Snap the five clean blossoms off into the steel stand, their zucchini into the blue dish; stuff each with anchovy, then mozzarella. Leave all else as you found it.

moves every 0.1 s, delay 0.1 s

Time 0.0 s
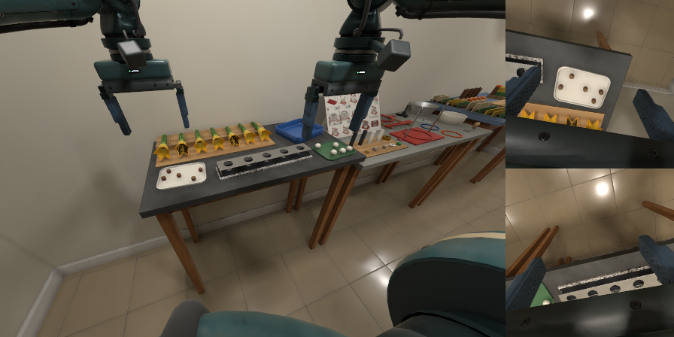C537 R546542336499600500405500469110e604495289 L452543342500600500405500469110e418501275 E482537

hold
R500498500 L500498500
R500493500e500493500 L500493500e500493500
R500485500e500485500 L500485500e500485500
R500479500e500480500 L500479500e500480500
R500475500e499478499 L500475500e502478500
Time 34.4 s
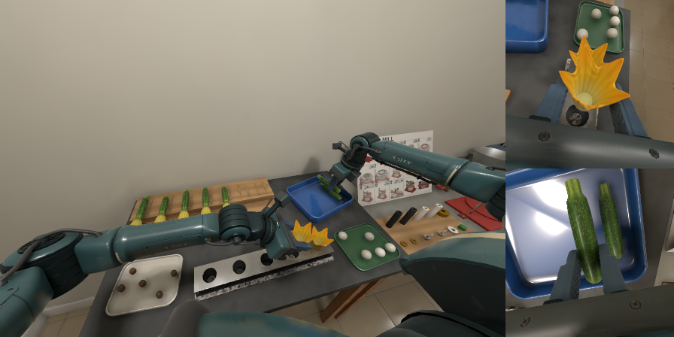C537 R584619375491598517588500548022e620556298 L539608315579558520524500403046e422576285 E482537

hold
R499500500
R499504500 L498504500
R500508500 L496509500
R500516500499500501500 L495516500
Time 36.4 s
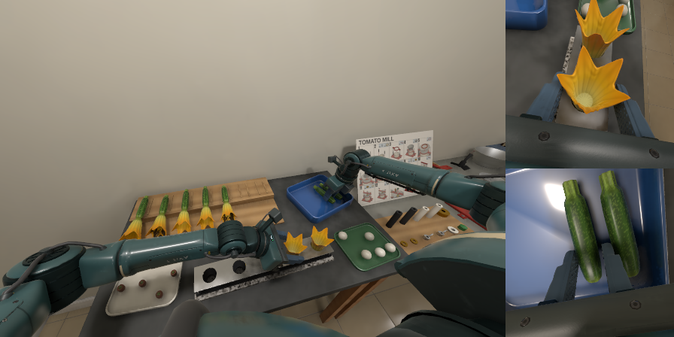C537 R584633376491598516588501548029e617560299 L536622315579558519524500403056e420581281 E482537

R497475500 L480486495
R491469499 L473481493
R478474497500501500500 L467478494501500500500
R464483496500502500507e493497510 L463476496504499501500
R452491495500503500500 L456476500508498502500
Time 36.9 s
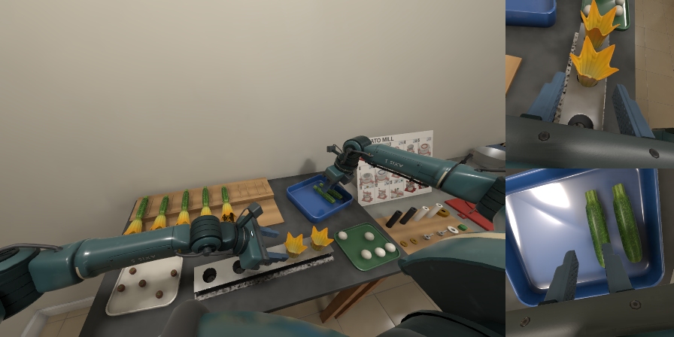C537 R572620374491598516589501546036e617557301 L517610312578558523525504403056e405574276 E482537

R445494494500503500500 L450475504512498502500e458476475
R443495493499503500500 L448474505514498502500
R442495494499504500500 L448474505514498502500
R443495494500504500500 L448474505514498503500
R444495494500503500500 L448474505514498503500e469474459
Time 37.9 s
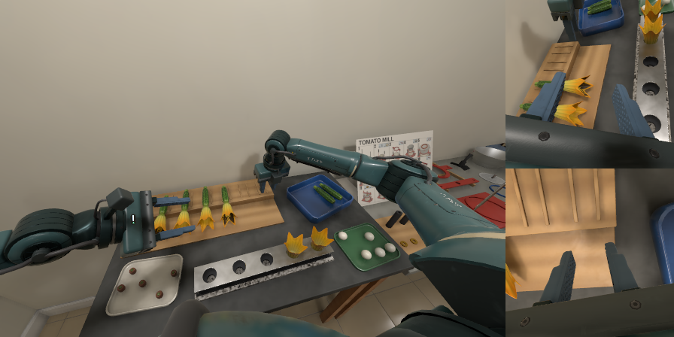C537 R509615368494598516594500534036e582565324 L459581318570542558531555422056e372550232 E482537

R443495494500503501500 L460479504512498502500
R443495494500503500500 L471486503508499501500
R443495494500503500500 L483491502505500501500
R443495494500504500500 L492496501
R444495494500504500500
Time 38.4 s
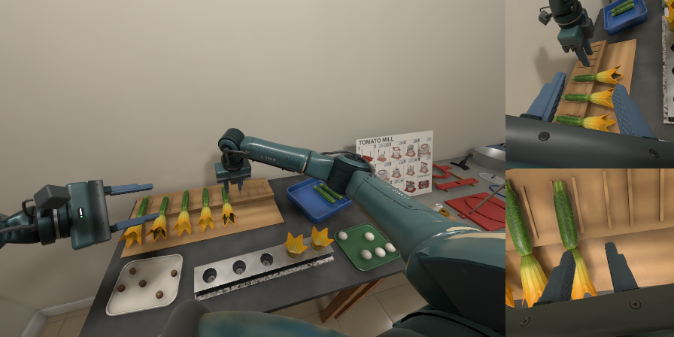C537 R480612365495599516596500528036e553565329 L448575319568537563531564430056e370550220 E482537

R449495495500503500500
R457496495500502500500
R469497497
R481498498500501501500
R492499499
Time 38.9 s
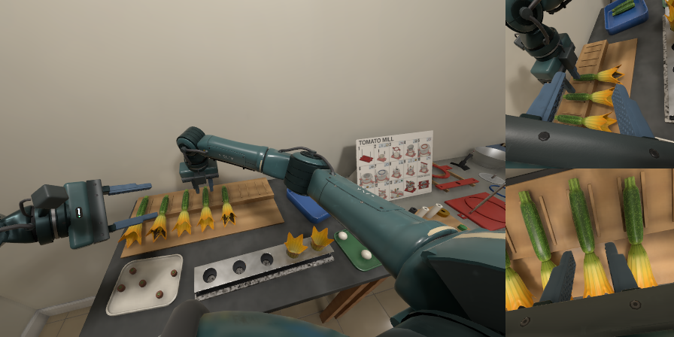C537 R460610362496599516597500525036e532561325 L448575319568537563531564429056e370550221 E482537

R498500500
hold
hold
R500507502
R500515505501500500500
R499526507
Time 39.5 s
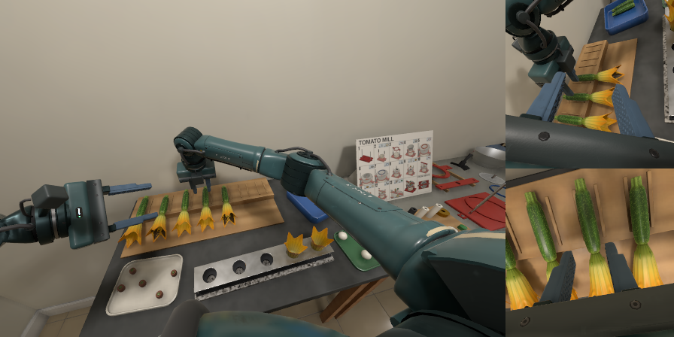C537 R459613364495598517597501524036e531562325 L448575319568537563531564429056e370550221 E482537

R499534508
R499530507
R499519504
R499509501
hold
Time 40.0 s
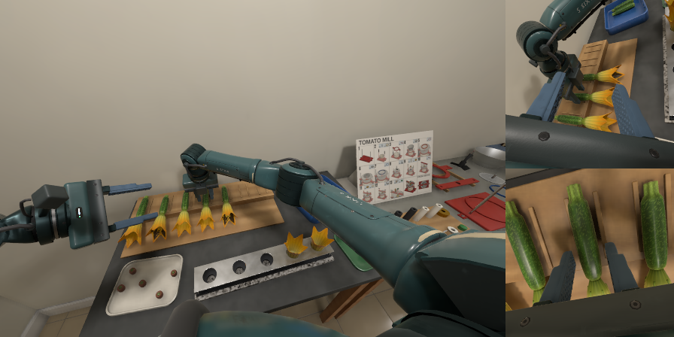C537 R459626366495598517597500525036e528567322 L448575319568537563531564429056e370550220 E482537

hold
R500500500500499500494
hold
R501500500500500499494
R501500500500500499494
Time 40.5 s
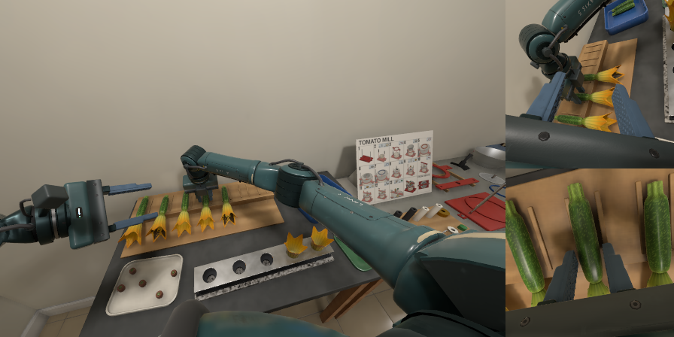C537 R459626366495598517597500525028e528567322 L448575319568537563531564429056e370550221 E482537

R500500500500500500494
R500500500500500500494
hold
R500500500500500500494
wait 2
R500493499
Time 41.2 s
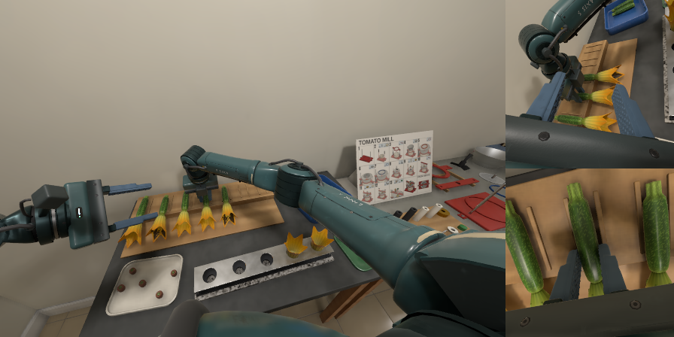C537 R459626366496598517597500525022e528567322 L448575319568537563531564429056e370550221 E482537

R501484498500500501504
R503475497498501502500
R506470494494503503500 L501500500
R511475492490504506500 L503500501
R515484491486506509500 L507500502
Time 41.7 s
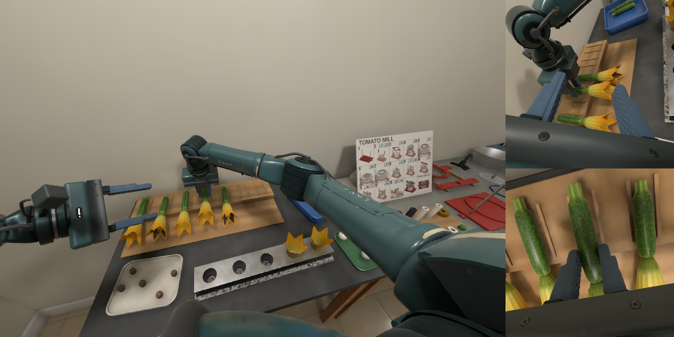C537 R461615364492599511597505522022e535563326 L448575319568537563531564429056e370550221 E482537

R519489490482508512500 L513500504
R522488488478509514500 L519499505
R524486487477510516500 L526499507500499500500
R524485487477510516500 L532500509
R524485487476510515500 L536500510e507503536
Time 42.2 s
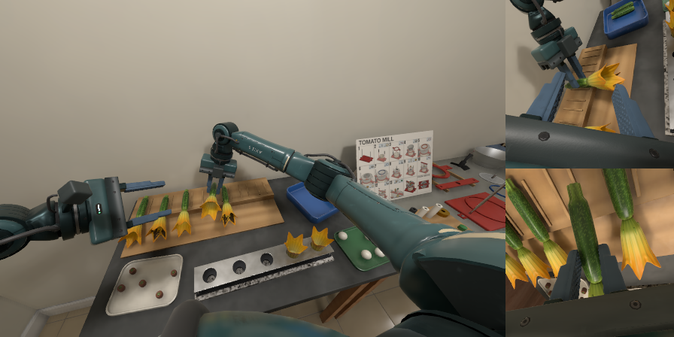C537 R473607357463589476593537495022e554570327 L460575323568537564531564430056e372549233 E482537

R524485488476509515500 L537501510e511511538
R523484489477509515500 L535500510e513516536
R523484490478509515500 L533499510e513516533
R519486491481508513500 L527499508
R515489493485506510500 L521500506
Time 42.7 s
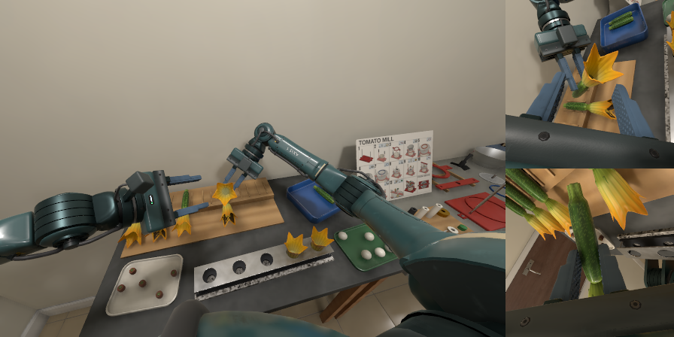C537 R485599352437562454577552464022e570580321 L478575327568537563531563429056e379556251 E482537

R510492496490504506500 L514500504
R506495497494502504500 L508500503
R502498498497501502500
L501500500
hold
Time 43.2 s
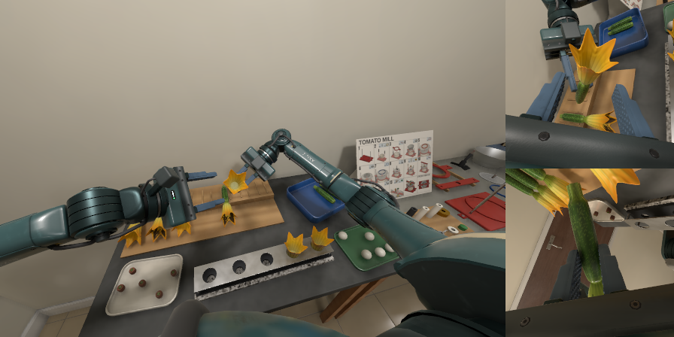C537 R489596350429549450570553452022e574583319 L484575329568537564532563429056e381559256 E482537

hold
L505501503
L511502507499500500500
L518505514498499500500
L523508518
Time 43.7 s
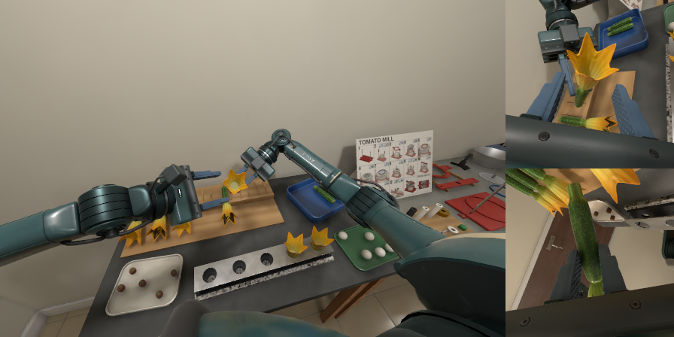C537 R489596350429549450570553452022e574582319 L488576332568538563532562429056e385561261 E482537

L520508516499500500500
L512506511
R500499500 L505503505
hold
L500500500
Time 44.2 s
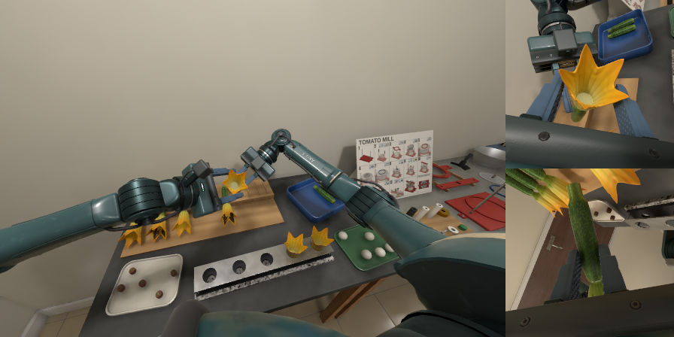C537 R489596350429549450570553452022e574582319 L494578337568539563532562428056e391564267 E482537

L500500500500500500497
L500500500500500500496
hold
L500500500500500500497
hold
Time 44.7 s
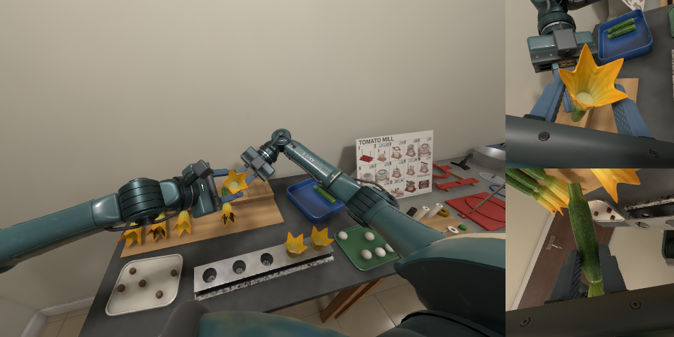C537 R489596350429549450570553452022e574582319 L494579337568539563532562428049e391564267 E482537

L500500500500500500497
hold
L500500499500500500497
hold
L500500500
L500500500500500500496
L500500500500500500508
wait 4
L500499498e499496500
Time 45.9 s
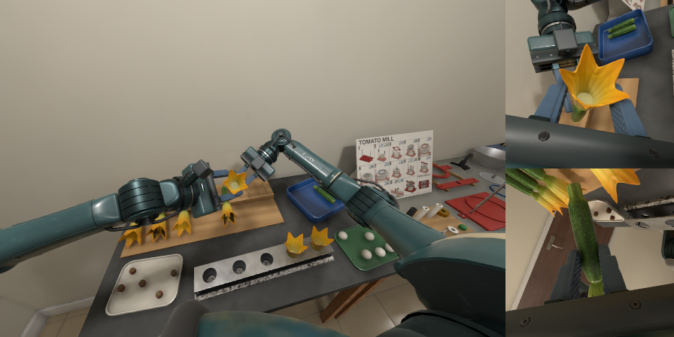C537 R489596350429549450570553452022e574582319 L494579337568538563532562428047e391564267 E482537

L501496497
L502491493
L504488489
L505491488498500500500
R500501500 L509497486495501499500
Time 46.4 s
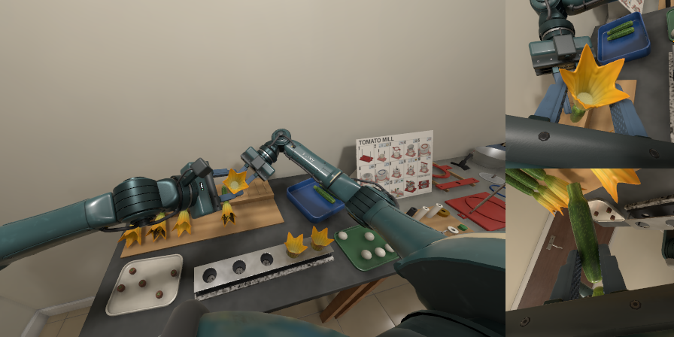C537 R489596350429549450570553452022e574582319 L496575333567539563532561427047e390562268 E482537

R502505504501499500500 L514511484491502498500
R505510507502498499500 L518525483486503497500
R516511508506496497500 L523536480481504496500e510510508
R528511507511494494500 L527542477478504496500e514512510
R542512508516492492500 L529543474477505496500e517516510
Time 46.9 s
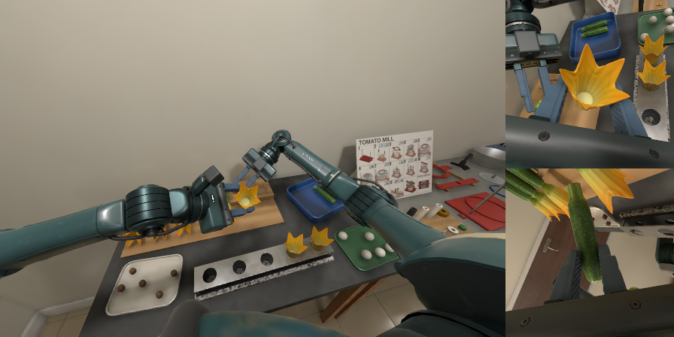C537 R494600353433555450574553459022e576580320 L505587324573549548530539413047e396566272 E482537

R553514511519489491500 L528543474477505496500e518517509
R560516512521487489500 L524537478481504496500e516515507
R563517513522487488500 L519529483485503497500
R562516514523487489500 L512519488490502498500
R562516514523487489500 L507511492493501499500
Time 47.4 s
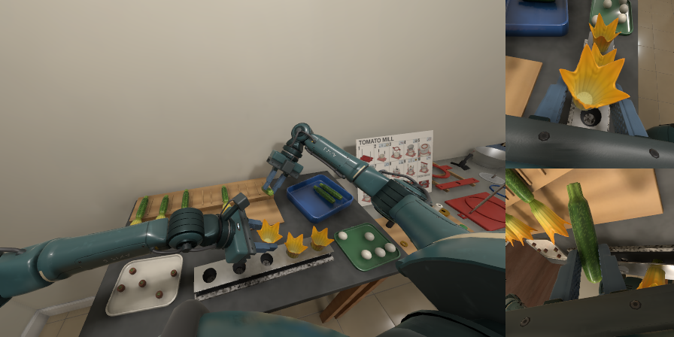C537 R525608359456582465589546496022e593574316 L518606312579557523525504403047e404574275 E482537

R563515515523487488500 L503505497
R562514515522487488500 L501501499
R562514515522487488500 L500500500
R559513515522487489500
R550511513519489491500
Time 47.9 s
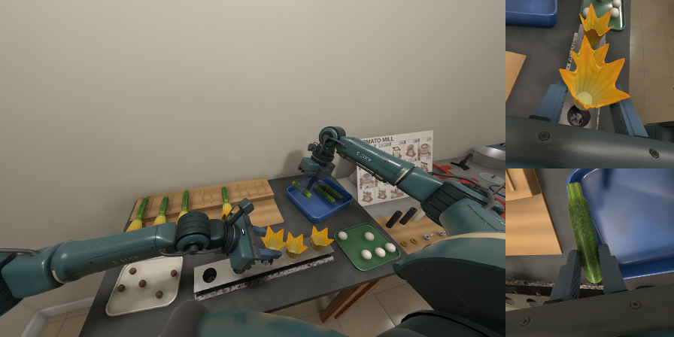C537 R559616367481598497592519534022e612567304 L519608311579557520524500403047e404575275 E482537

R540508511515491493500
R527505507510494495500
R516503504506497497500
R507501502503499498500
R502500501
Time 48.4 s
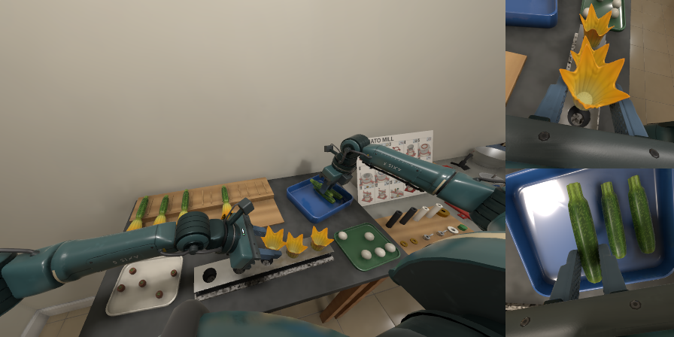C537 R576620371491598516588500548022e619563297 L519608311579557520525500403047e404575275 E482537

R500500500500500500500
hold
L500501500
R500503500 L498504499
R500508500 L496509499
R500516499500500501500 L495516499499501501500
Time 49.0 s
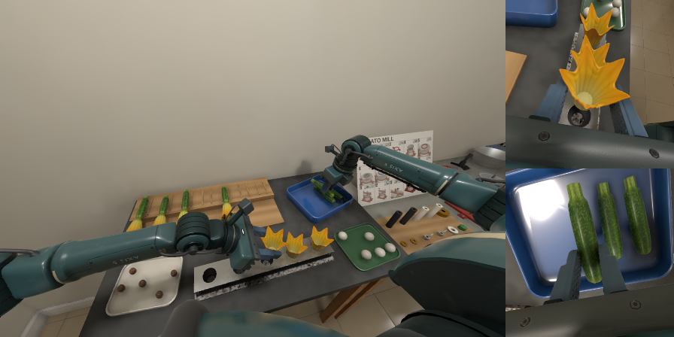C537 R576621371491598516588500548022e618563297 L519610311579557520525500403047e404576274 E482537

R500522498 L495521498
R500524498 L496522499
R500522499 L498520500
R500517500 L499517500
R500511500500500500510 L500512499499500500510
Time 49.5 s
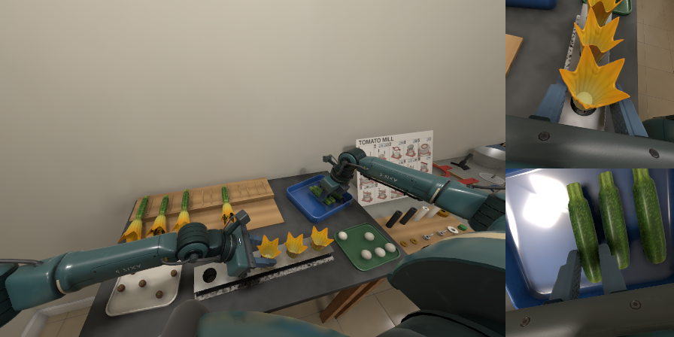C537 R576632371490598516588501548022e618567297 L517620310579558519524499403047e404580272 E482537

R500505500500501500507 L500506500
hold
hold
hold
hold
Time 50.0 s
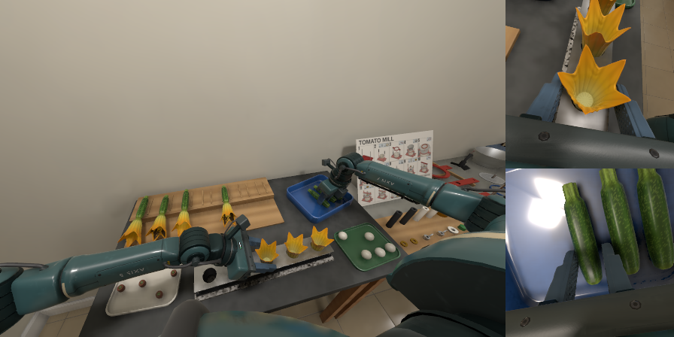C537 R576634371491598516588501547029e617567297 L517623310579558518524498403057e404580272 E482537

hold
hold
R500494500 L495496498
R500487500 L488491497
R498476500 L479485495e481485492
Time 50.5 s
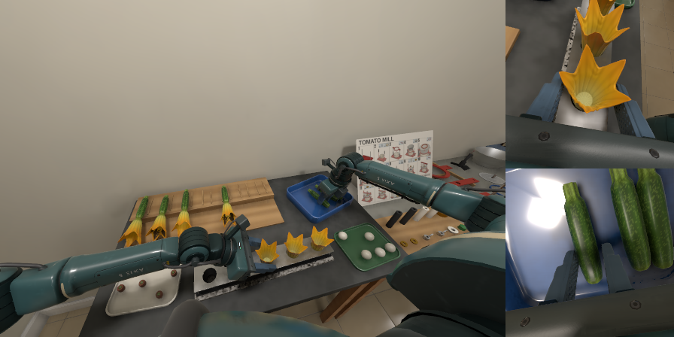C537 R576633371491598516588501547029e618566297 L515621310579558518524498403057e402579271 E482537

R493469500500502500500 L474480494501500500500e476480489
R481470500500507500500 L473476497503501500500
R468477500500512500507 L476474503506503499500
R456482500499515500500 L482471513510505499500
R450485500499518500500 L488469522515507499500
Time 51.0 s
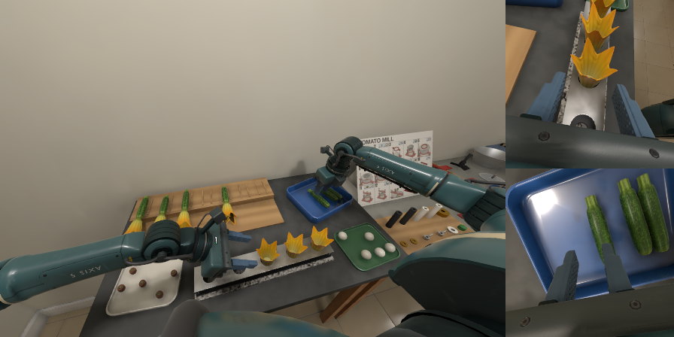C537 R563618371493598517595501532036e613567302 L501607311580556521520508402057e390569265 E482537

R448486500500519500500 L489464530520509499500
R448486500500519500500 L487458535523510499500
R448485500499519500500 L487455536525510498500
R449486500499518500500 L488457534524510498500
R454488500500516500500 L490463529521509499500
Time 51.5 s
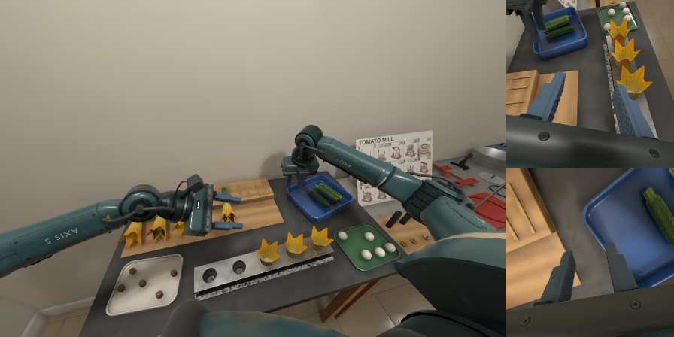C537 R537610371499598518600501500036e593572317 L495587327585545527506544410057e390566265 E482537

R461490500500514500500 L492471523517507499500
R473492500500510501500 L495481515511505499500
R484495499500506501500 L497488509507503499500
R493498500500503500500 L499494505
hold
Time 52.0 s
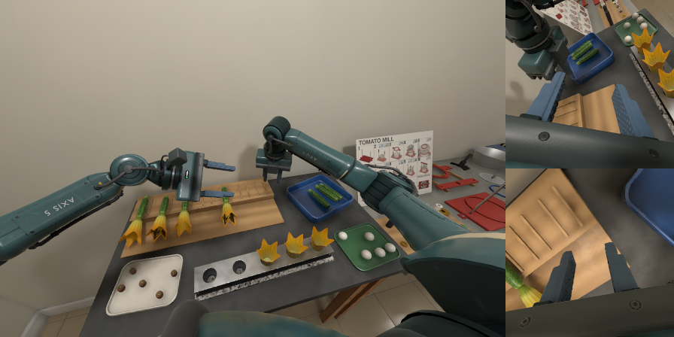C537 R521606371503598518598501481036e580573322 L492575336589537528498563423057e392567267 E482537

hold
hold
hold
hold
hold
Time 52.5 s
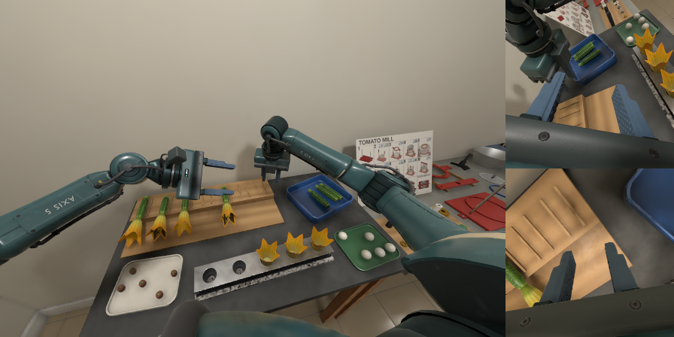C537 R521606371503598518598501480036e580573322 L492575337589537528498563423057e392567267 E482537

hold
hold
hold
B500501501
B500503509
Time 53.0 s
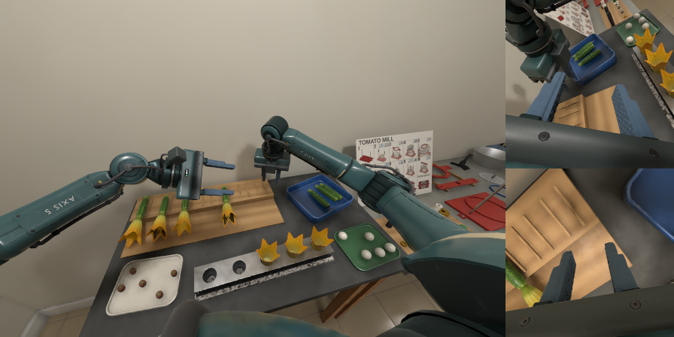C537 R521606371503598518598501480036e580573322 L492575337589537528498563423057e392567267 E482537

L499500500 B501505524
B502509540
B503512552
B504515561
B504516567
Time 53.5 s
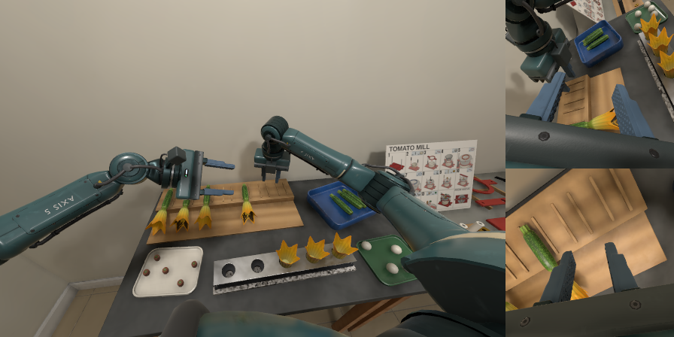C537 R521606371503598517598501480036e584573320 L492575337589537528498563423057e394567270 E482537

B503517569
B503516567
B503514561
B503512551
B502509539
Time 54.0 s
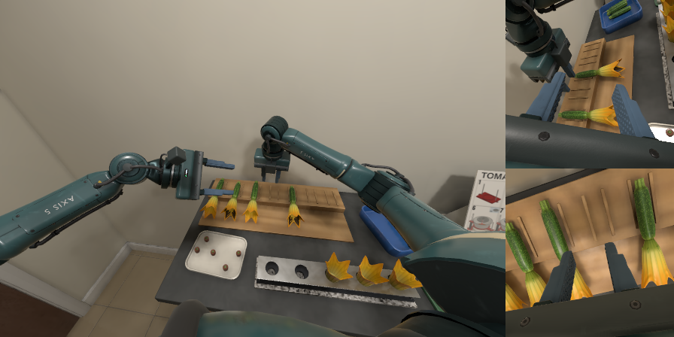C537 R521606371503598517598500480036e582573321 L492575337589536528498563423057e393567269 E482537

B501506524
hold
hold
hold
hold
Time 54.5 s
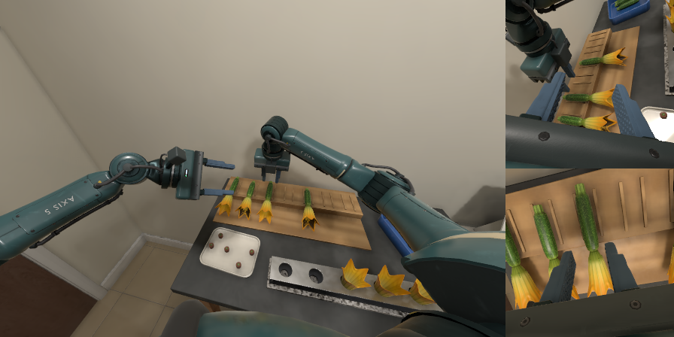C537 R521606371503598518598501480036e580573322 L492575337589537528498563423057e392567267 E482537

hold
hold
Re504489503
Re509478505
Re510474505
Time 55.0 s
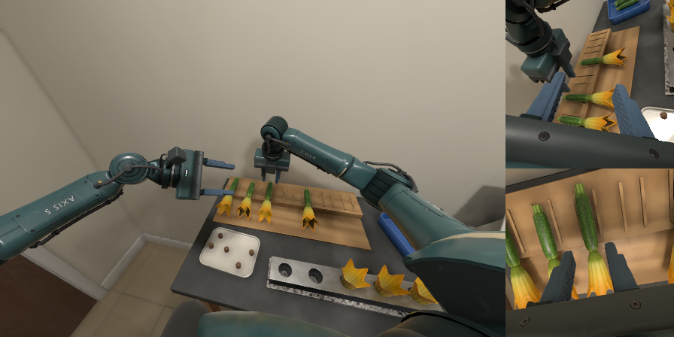C537 R521606371503598518598500480036e582568323 L492575337589537528498563423057e392567267 E482537

R500500499e508476504
Re505476504
Re505476503
R500500500e503476503
R500501500499500500500e503476502
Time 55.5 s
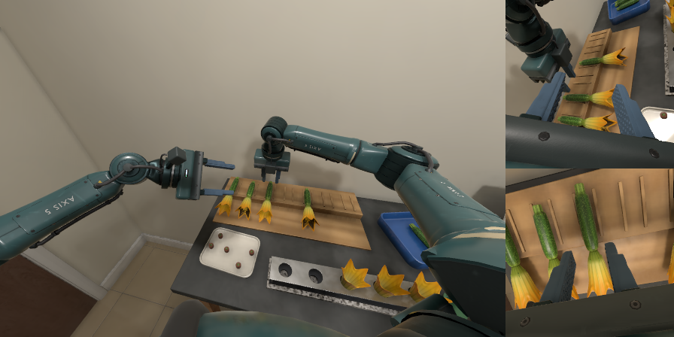C537 R521606371503598518598500480036e585555325 L492575337589537528498563423057e392567267 E482537

Re501475502
R500500499e500474502
Re499476501 Le500500500
hold
hold
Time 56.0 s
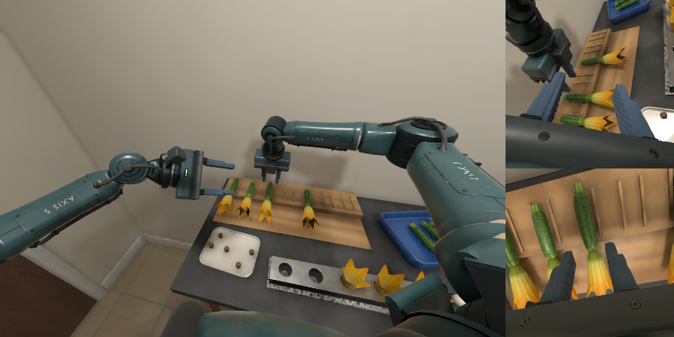C537 R521606371503598518598500480036e585543326 L492575337589537528498563423057e392567267 E482537

hold
hold
R500505501
R500512503
R500522505
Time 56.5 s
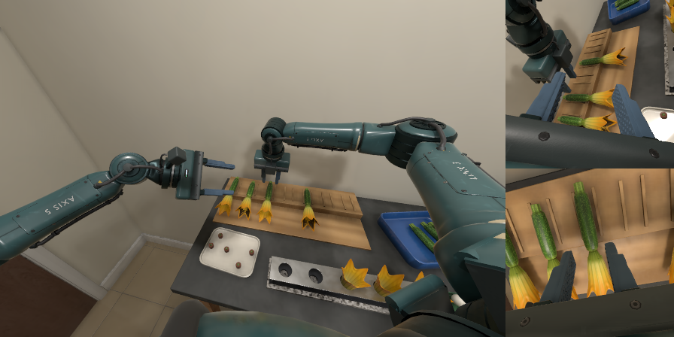C537 R521608371503598517598500480036e585545326 L492575337589537528498563423057e392567267 E482537

R500529507e494509502
R501533507499499500500
R501531506
R501524504
R501514503
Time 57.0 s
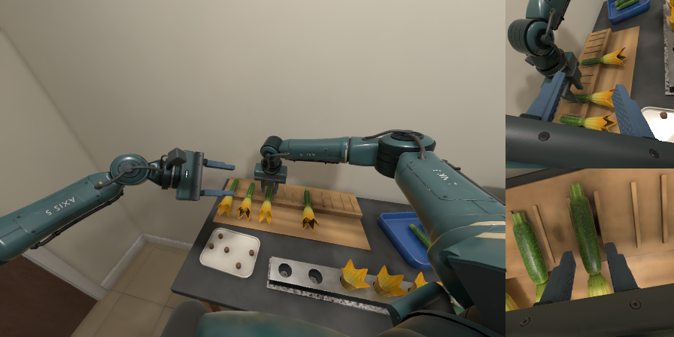C537 R521625375503599516598500481036e581551327 L492576337589537528498563423057e392567267 E482537

R500506501
hold
R500500500
R500500500500500500494
hold
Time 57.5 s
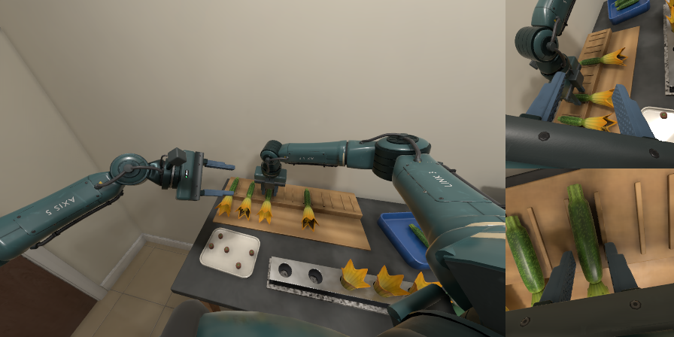C537 R521626375503599517598500481030e581552327 L492576337589537528498563423057e392567267 E482537

R500500500500500500494
hold
R500500500500500500494
hold
R500500500500500500494
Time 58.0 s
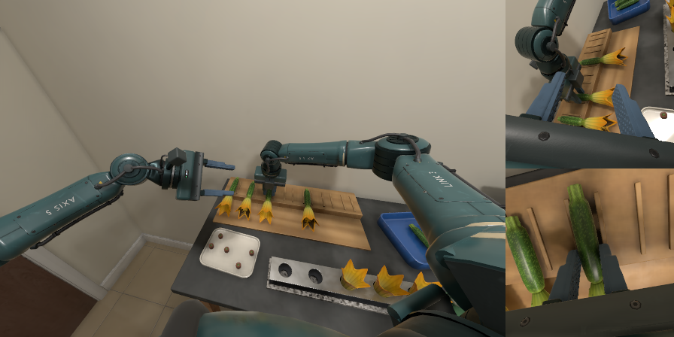C537 R521626375503599517598500481022e581552327 L492576337589537528498563423057e392567267 E482537

hold
R500500500500500500494
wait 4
R501499501
hold
hold
R500500500
hold
R500499500
R500493499
R500485498500500501500
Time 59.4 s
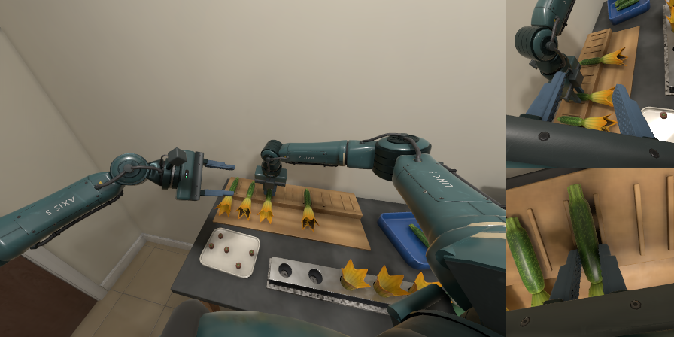C537 R521626375503599517598500481022e582552327 L492576337589537528498563423057e392567267 E482537

R501475495499501503500
R503470492497503505500 L501500500
R506476488494505510500 L503500499
R509485485491506514500 L506500499
R512488482488507518500 L513500498
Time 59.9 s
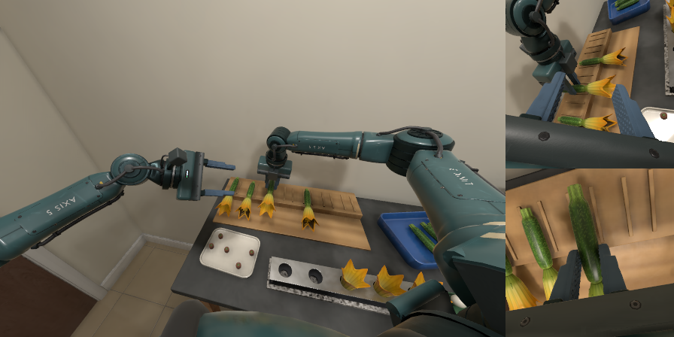C537 R523614371492599511596510476022e592548323 L493576337589537528498563423057e392567268 E482537

R514487479487509522500 L519500497
R515487478486510524500 L526500495
R516486478485510524500 L532499494
R516485478485510524500 L535500494
R515484479486510524500 L537500494
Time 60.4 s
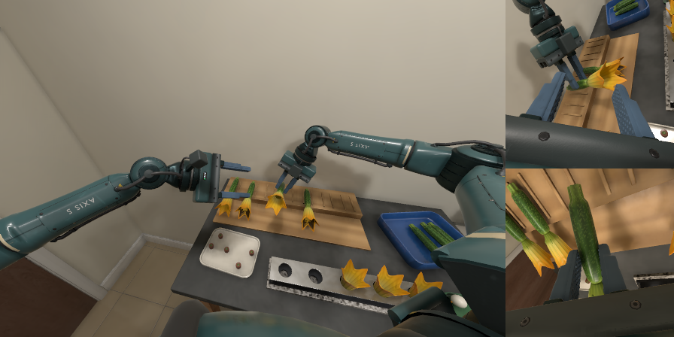C537 R531606359452587491579539453022e612551308 L506576334589537528498563423057e399565275 E482537

R515484480486510523500 L536500494
R515484481486510522500 L533500494
R513486484488508519500 L526500495
R510489487491506516500 L520500496
R507493491494504511500 L514500498
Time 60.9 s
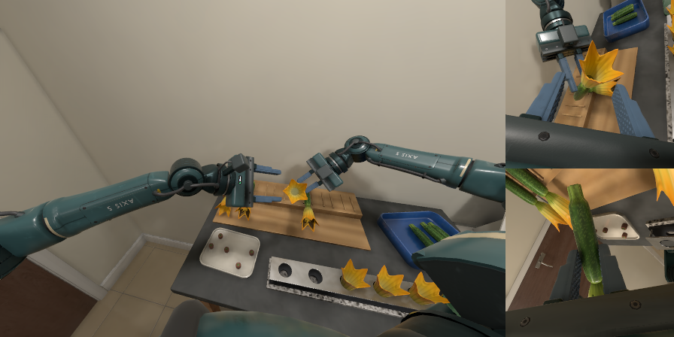C537 R539598349420558486550552431022e623551293 L524576331589537528498563423057e408562283 E482537

R504495495496503506500 L508500499e506496505
R502497498498501503500 L504500500e502495503
Le500498501
hold
hold
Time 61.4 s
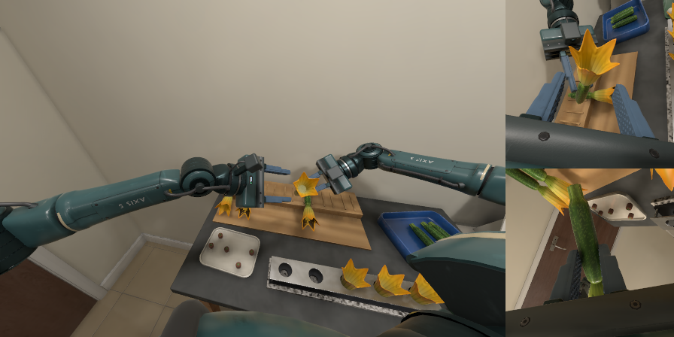C537 R541596347414549486542553426022e624550291 L527575331589537528498563423057e410559284 E482537

hold
hold
hold
L500500501
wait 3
L506501500
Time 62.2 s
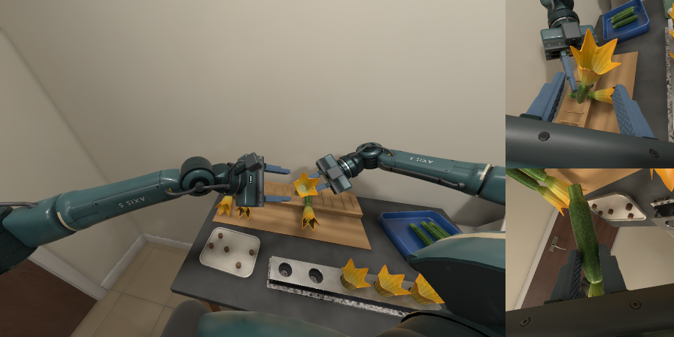C537 R541596347414550486543553426022e624550291 L527575331589537528498563423057e410559284 E482537

L514502501500501500500
L523505503499501500500
L528508505
L524508505
L515506504
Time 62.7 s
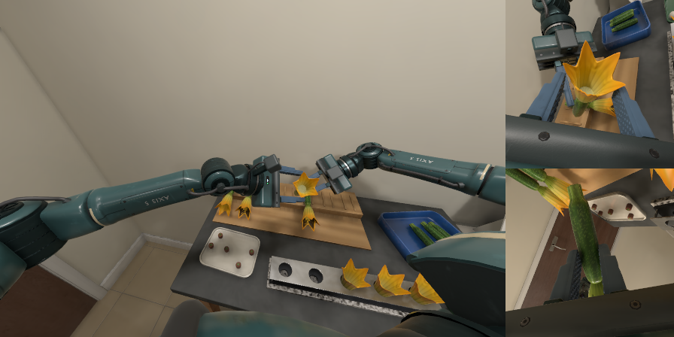C537 R541596347414550486543553426022e624550291 L538578332589537526497562422057e420561289 E482537

L507503502
hold
hold
L500500500500500500497
L500500500500500500496
hold
